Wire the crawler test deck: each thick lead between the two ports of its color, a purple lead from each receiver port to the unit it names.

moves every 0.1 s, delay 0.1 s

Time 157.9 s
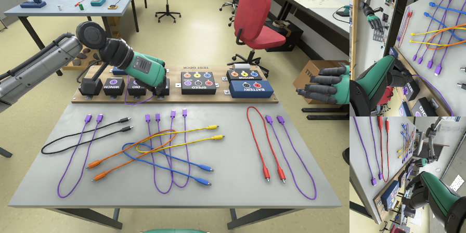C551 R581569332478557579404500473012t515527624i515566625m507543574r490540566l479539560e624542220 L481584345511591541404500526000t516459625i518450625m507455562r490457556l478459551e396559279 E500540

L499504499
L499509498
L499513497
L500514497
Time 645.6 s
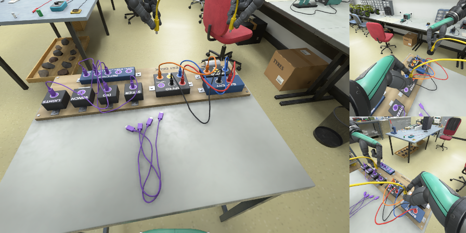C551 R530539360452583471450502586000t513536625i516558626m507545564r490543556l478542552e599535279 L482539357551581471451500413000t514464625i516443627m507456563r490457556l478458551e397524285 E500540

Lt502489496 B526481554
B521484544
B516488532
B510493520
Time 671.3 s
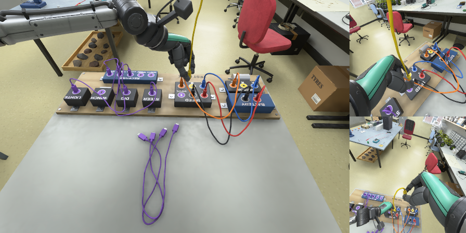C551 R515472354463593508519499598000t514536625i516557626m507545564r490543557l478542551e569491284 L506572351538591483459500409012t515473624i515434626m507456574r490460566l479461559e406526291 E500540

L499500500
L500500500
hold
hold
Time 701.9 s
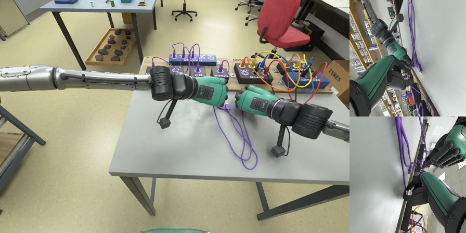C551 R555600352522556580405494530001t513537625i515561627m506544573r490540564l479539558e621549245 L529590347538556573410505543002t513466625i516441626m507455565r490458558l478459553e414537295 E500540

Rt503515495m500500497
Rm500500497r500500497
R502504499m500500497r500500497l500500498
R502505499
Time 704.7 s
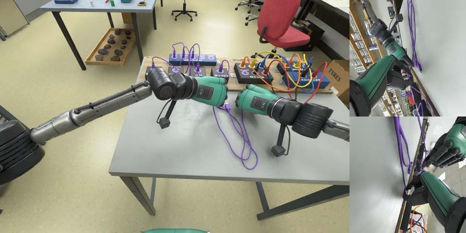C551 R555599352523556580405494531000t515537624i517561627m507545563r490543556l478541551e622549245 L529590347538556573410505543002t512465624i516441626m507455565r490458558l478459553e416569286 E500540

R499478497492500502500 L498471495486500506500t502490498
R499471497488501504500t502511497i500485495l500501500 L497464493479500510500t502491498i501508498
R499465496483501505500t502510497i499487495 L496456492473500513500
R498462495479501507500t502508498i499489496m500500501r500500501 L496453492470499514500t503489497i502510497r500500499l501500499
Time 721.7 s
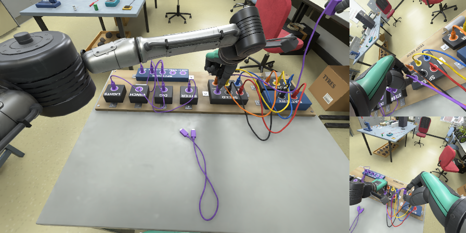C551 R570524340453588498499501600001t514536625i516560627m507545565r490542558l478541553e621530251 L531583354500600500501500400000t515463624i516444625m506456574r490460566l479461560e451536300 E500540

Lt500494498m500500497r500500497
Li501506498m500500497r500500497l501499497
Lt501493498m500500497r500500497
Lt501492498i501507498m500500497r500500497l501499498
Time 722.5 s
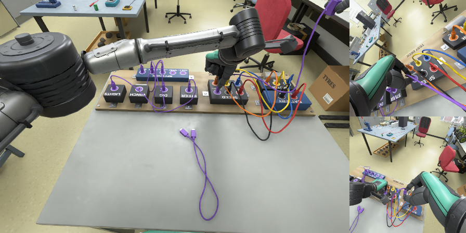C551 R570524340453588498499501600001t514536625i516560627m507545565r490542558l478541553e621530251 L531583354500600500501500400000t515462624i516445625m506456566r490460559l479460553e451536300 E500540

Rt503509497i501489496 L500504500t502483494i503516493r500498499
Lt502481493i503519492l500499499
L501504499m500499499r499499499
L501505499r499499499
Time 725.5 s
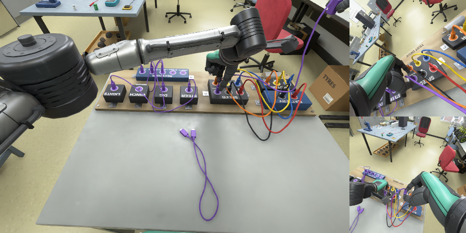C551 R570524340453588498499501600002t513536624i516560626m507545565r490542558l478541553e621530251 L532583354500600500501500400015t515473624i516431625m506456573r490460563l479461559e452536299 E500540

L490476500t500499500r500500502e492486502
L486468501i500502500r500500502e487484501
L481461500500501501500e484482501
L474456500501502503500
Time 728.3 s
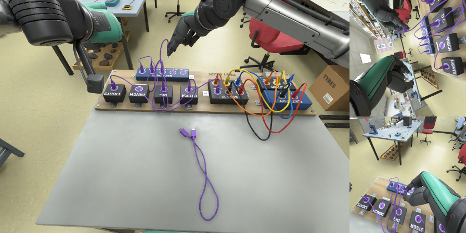C551 R490561367443582499503503600001t514536624i515560627m507545563r490543556l478541551e586540292 L447551352444558559427498432013t515473624i515433625m506456574r490460566l478461560e382522268 E500540

R509535544
R511537534e487512504
R509536521e493511501 Le500497499
R507532510
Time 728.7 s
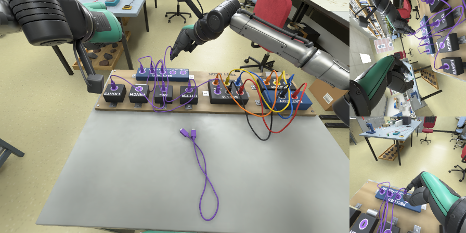C551 R492575383442582500503503600001t514536624i515560627m507545563r490543556l478541551e578546295 L447552352444558559427498432013t515473624i515433625m506456574r490460566l478461560e382522268 E500540

R503524503
R502515501t502513496i502486496
R501507500t502509497i502490497
R501502500m500500501r499500501
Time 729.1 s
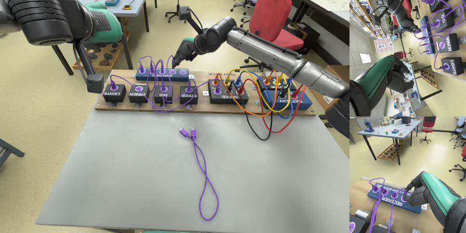C551 R493584384442581500504502600001t514536624i515560627m507545563r490543556l478541551e577549295 L447551352444558559427498432013t515473624i515433625m506456574r490460566l478461560e382521268 E500540

Rl501500501
hold
hold
R499501496501505501500
R499503493502509501500
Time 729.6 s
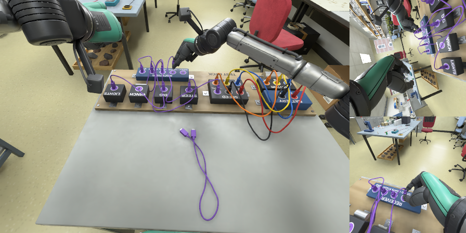C551 R493584384442582500504502600002t514536624i516560627m507545564r489543557l478541552e577550295 L447551352444558559427498432013t515473624i515433625m506456574r490460566l478461560e382521268 E500540

R499504493502508501500
R500503497
hold
Rm500499501r500499501
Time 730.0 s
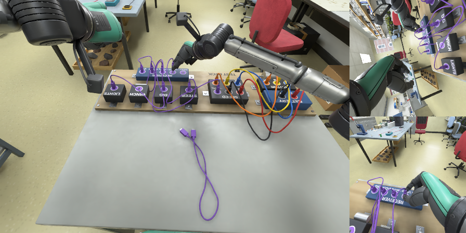C551 R493585383441581508513500599002t514536624i516560627m507545564r489543557l478541552e579551294 L447551352444558559427498432013t515473624i515433625m506456574r490460566l478461560e382521268 E500540

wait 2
R500500500
R500501500
R500502500
R500502499
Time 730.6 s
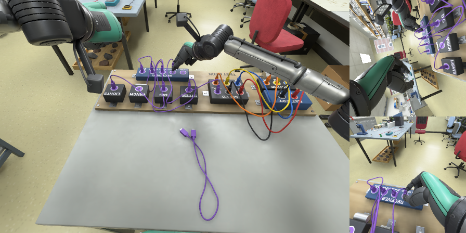C551 R493586383441581507513500599001t514536624i516560627m507544565r490542558l478541552e579551294 L447551352444558559427498432013t515473624i515433625m506456574r490460566l478461560e382521268 E500540

R500502499
R500502500
R500504500
R500505500
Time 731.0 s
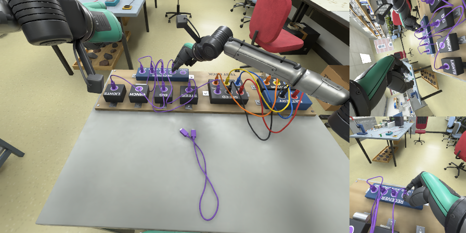C551 R493587383441581508513500599001t514536624i516560627m507544565r490542558l478541552e579552293 L447551352444558559427498432013t515473624i515433625m506456574r490460566l478461560e382521268 E500540

Rt501511497i501489497r500500499
Rt501513496i501487496m500501499r500501499
Rt501514496i502486495r500501498l500500499
Rt501515495i502484494m500501498
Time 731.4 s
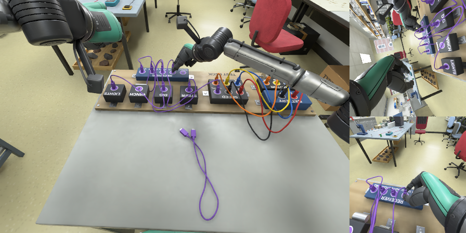C551 R493587383441580508513500599001t515536624i516560627m507544565r490542558l478541552e579552294 L447551352444558559427498432013t515473624i515433625m506456574r490460566l478461560e382521268 E500540

Rt501516495i503483494
Rt502517494i503482494
Rl500501500
R499504501496497500500t501516495i502483495
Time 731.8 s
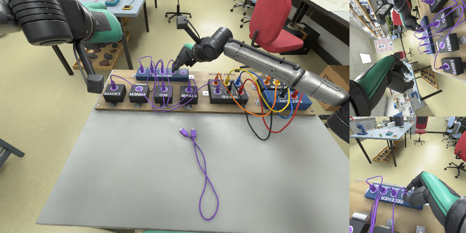C551 R493587383441580508513500599001t514536624i516559626m507545563r490543556l478541551e579552294 L447551352444558559427498432013t515473624i515433625m506456574r490460566l478461560e382521268 E500540

R498506503492491500500t501515495
R497505503489494500500i503484494
R497505501489505499500e487491507
R498505499491513498500t501514495
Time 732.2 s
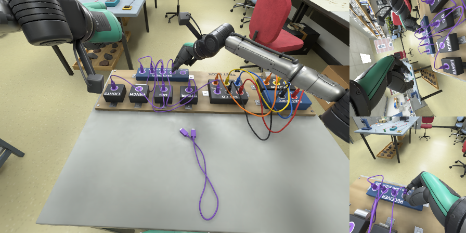C551 R493587384441581497506508599001t515536624i515560627m507545563r490543556l478542551e576551295 L447551352444558559427498432013t515473624i515433625m506456574r490460566l478461560e382521268 E500540

R500504498495515498500i502484495
R502504498500507499500
R503505499503496500500
R503505499505487501500
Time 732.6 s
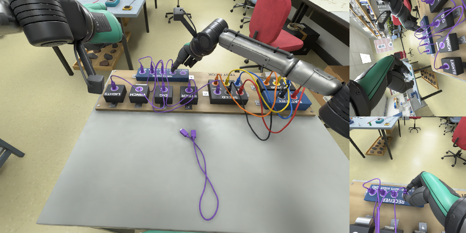C551 R493588384442581501521514597001t515537624i515560627m507545563r490543556l478542551e575549296 L447552352444558559427498432013t515473624i515433625m506456574r490460566l478461560e382521268 E500540

R502505499507484501500
R500504498508490500500t500513496
R498504497507502500500
R496504496505508500500
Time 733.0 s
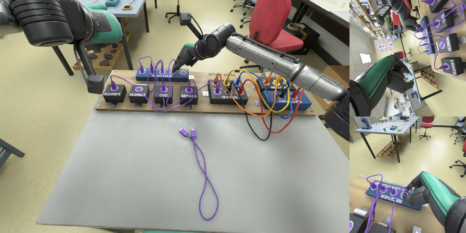C551 R494588384441581499505505600001t515537624i515560627m507545563r490543556l478542551e578551295 L447552352444558559427498432013t515473624i515433625m506456574r490460566l478461560e382521268 E500540

hold
hold
hold
R498506497504505500500e503502498
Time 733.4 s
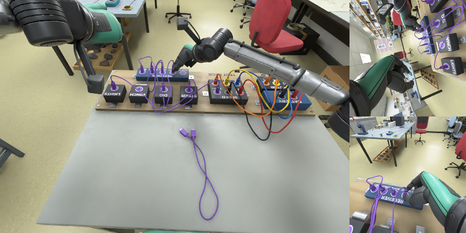C551 R493588383441580507512500599001t514536624i515560627m507545563r490543556l478542551e579552294 L447552352444558559427498432013t515473624i515433625m506456574r490460566l478461560e382521269 E500540

R497506495509509500500e506506496
R497506495511503499500
R498506497509495499500
R500505500505492499500
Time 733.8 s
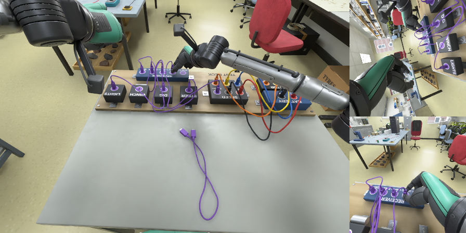C551 R492588382442579519518490598001t514536624i515560627m507545563r490543556l478542551e581553293 L447552352444558559427498432013t515473624i515433625m506456574r490460566l478461560e382521269 E500540

R501505500502494499500
R502505501498500500500
R502505501495505500500t499513496
R500505501492508501500
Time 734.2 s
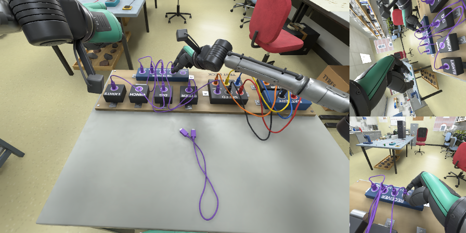C551 R493588382441579518511486598001t514536624i515560627m507545563r490543556l478542551e583553292 L447551352444558559427498432013t515473624i515433625m506456574r490460566l478461560e382521268 E500540

R499505502490508500500
R499506502490502500500
R498505502492497499500
R499505502
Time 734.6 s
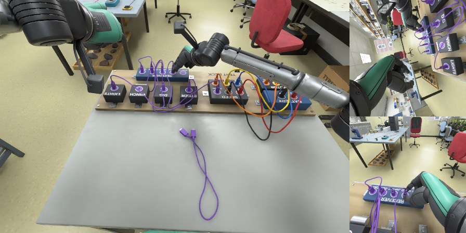C551 R493588383442580514519497598001t513536624i515559627m507545563r490543556l478542551e580552293 L447551352444558559427498432013t515473624i515433625m506456574r490460566l478461560e382521269 E500540

R498505501498498500500
hold
hold
R500506500499500499500
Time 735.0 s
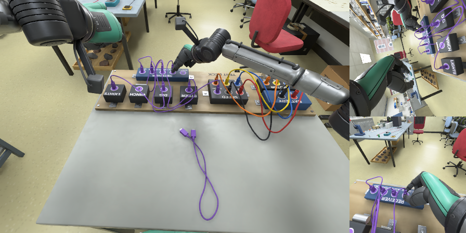C551 R493587383441580509516500599001t513536625i516559627m507545563r490543556l478542551e579551294 L447552352444558559427498432013t515473624i515433625m506456574r490460566l478461560e382521268 E500540

hold
hold
R499506500494502500500
R498507502490503500500
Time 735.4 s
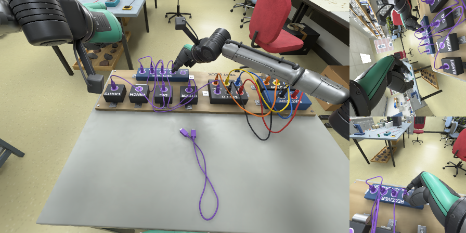C551 R493588383441580509516500599001t513536625i516559627m507545563r490543556l478542551e579551294 L447551352444558559427498432013t515473624i515433625m506456574r490460566l478461560e382521269 E500540

R498507503488500500500
R499507503489495500500
R500507502493494500500
R500507501497496500500
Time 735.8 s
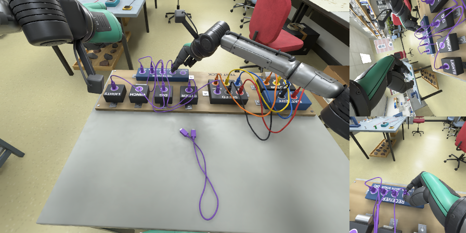C551 R492588384441581499515513598001t513536624i516559627m507545563r490543556l478542551e575549296 L447551352444558559427498432013t515473624i515433625m506456574r490460566l478461560e382521269 E500540

R501507499501500499500e503498499
R501506497504504499500t502514496
R501506496507506498500
R499506496508505499500
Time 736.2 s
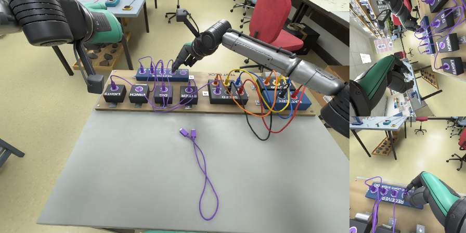C551 R493588384441581499514512598001t513535625i516559627m507545563r490543556l478542551e576548296 L447552352444558559427498432013t515473624i515433625m506456574r490460566l478461560e382521269 E500540

R499506497507501500500
R498506497506498500500
hold
hold
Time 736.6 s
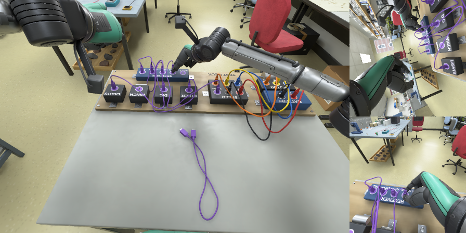C551 R493588383441580509517502599001t514535625i516559627m507545563r490543556l478542551e579550294 L447552352444558559427498432013t515473624i515433625m506456574r490460566l478461560e382521269 E500540

hold
hold
hold
R500506500
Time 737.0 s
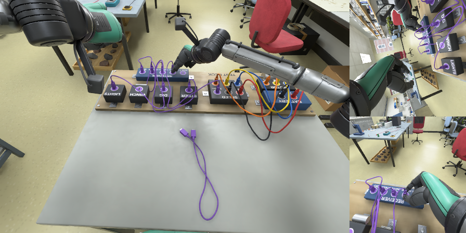C551 R493588383441580509516500599001t514535625i516559627m507545563r490543556l478542551e579550294 L447552352444558559427498432013t515473624i515433625m506456574r490460566l478461560e382521269 E500540

R500506501500499499500
R500506501500497500500
R499506500499496500500
R500507500499501500500
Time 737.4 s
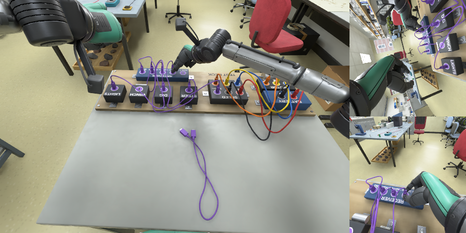C551 R493588383441580508514500599001t514535625i516559627m507545563r490543556l478542551e579550294 L447552352444558559427498432013t515473624i515433625m506456574r490460566l478461560e382521269 E500540

R499507499499506499500
R499507499499502499500
R499507500499495499500
R499508501499496500500
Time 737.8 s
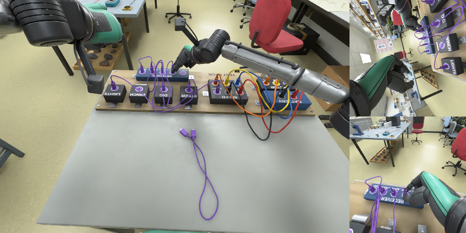C551 R493588383441580509516500599001t514535625i516559627m507545563r490543556l478542551e579550294 L447552352444558559427498432013t515473624i515433625m506456574r490460566l478461560e382521269 E500540

R499508500499501500500
R499508499
R499508499499502499500t499514495i503486495
hold
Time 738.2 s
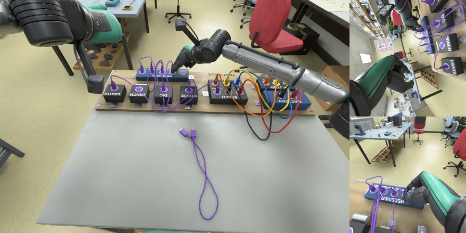C551 R493588383441580509515500599001t515535625i516559627m507545563r490543556l478542551e579550294 L447552352444558559427498432013t515473624i515433625m506456574r490460566l478461560e382521269 E500540

hold
hold
R500507500
hold
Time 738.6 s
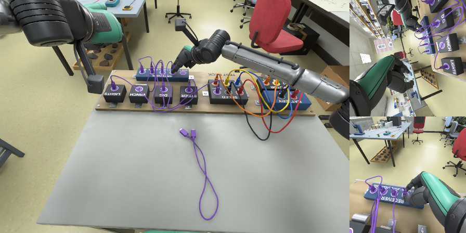C551 R493588383441580509516500599001t514536624i517559626m507545563r490543556l478542551e579550294 L447552352444558559427498432013t515473624i515433625m506456574r490460566l478461560e382521269 E500540

R501507500
hold
R500507501500497500500
R500507501500496500500
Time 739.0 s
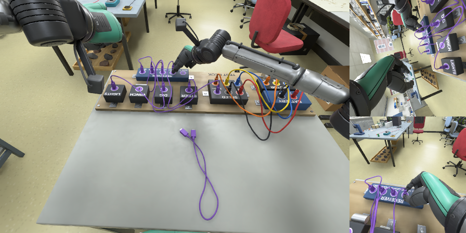C551 R493588383441580509516500599001t514536624i517559626m507545563r490543556l478542551e579550294 L447552352444558559427498432013t515473624i515433625m506456574r490460566l478461560e382521269 E500540

R500508500499501500500e500499500
R500508499499507499500
R499508499499505499500
R499508500499499499500t501514496i501486495 L499501501
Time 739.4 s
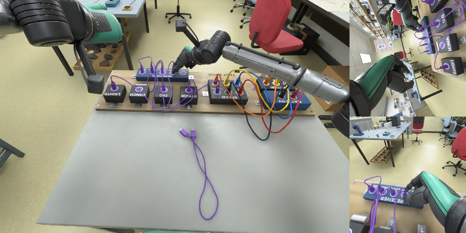C551 R493589383441580511519500598001t514536624i517559626m507545563r490543556l478542551e580550294 L447552352444558559427498432013t515473624i515433625m506456574r490460566l478461560e382521269 E500540

R499508501
hold
hold
R499506500t501511497i501490497
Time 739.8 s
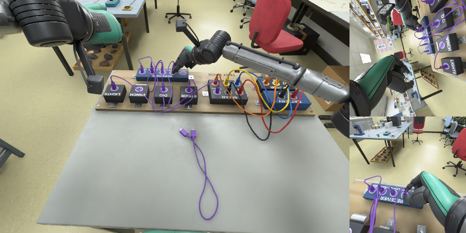C551 R493589383441580510516500599001t514535625i517558626m507545563r490543556l478542551e580550294 L447552352444558559427498432013t515473624i515433625m506456574r490460566l478461560e382521269 E500540

R499504500499499499500t500504499i500496499
R499502500499497499500t500499500i500501500
R499501500499494500500t500499500i500501500
R500500500500492500500t500498500i500501500
R500498501500491499500t500498500i500502500
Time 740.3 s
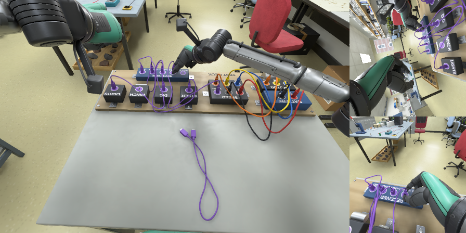C551 R493589383441581506512501599004t514534625i517561627m507545563r490543556l478542551e580549294 L447552352444558559427498432013t515473624i515433625m506456574r490460566l478461560e382521268 E500540

R499496501500493493500t500495499i499505499m500500502r500499501l500499501
R496493501499496487500t501496500i499504499m500501504r500498504l500500503
R495493500499498483500t501498500i499502499m500500505l500499504
R495492501500499481500m499498508r500497504l501498505
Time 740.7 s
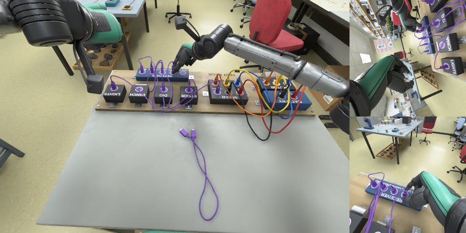C551 R493588383448586501503501600010t514530624i516564626m507545565r490542558l477541552e577547295 L447552352444558559427498432013t515473624i515433625m506456574r490460566l478461560e381521268 E500540

R496493501500499481500m499498506r500499505l501499503e479480509
R496492501500498481500m500500502
R496493500499498482500i499499500m500500502r500501503l500500502
R495494500499498481500m500500502r500500502
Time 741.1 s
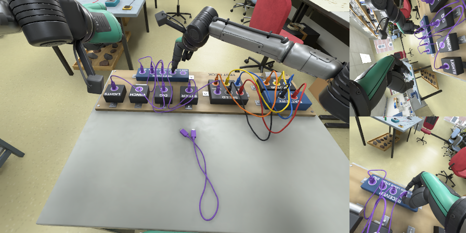C551 R492585383472596500501500600010t515529625i516565625m506544572r490540564l478540557e569540299 L447552352444558559427498432013t515473624i515433625m506456574r490460566l478461560e382521268 E500540

R495494500499499481500i500499500r500500502
R496494501500499483500m500500502l501500501
R498495500500499489500m500500501
R500499500l501499501
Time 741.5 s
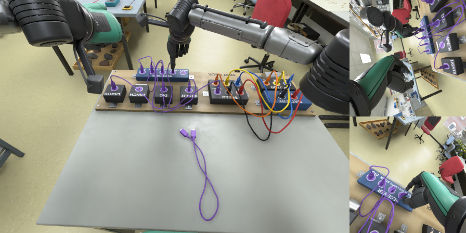C551 R492583383496600499499501600009t515529625i515564625m506543574r490540566l478540559e558534301 L447552352444558559427498432013t515473624i515433625m506456574r490460566l478461560e382521268 E500540

hold
hold
hold
R500499499t500504500i500497500
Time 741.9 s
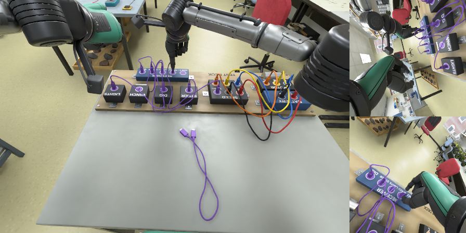C551 R492583383500600499498501600009t515529625i515564625m506543574r490540566l479539560e556534301 L447552352444558559427498432013t515473624i515433625m506456574r490460566l478461560e382521268 E500540

R501499498t500506500i500495500
R501499498i500495500
Rt500505500i500495500
R500502499t501505498i501494498r500500499
